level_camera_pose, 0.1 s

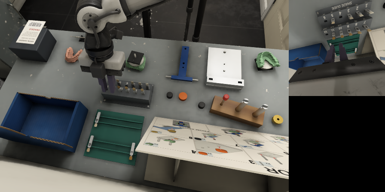R -152 507 267, -6 95 -31, 98 0 -19, 15. Base. Camera 609, -8 90 42, 100 9 0
R462627317494595469598500481015 B500500500

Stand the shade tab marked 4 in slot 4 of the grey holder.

R454633307497599486598501481015
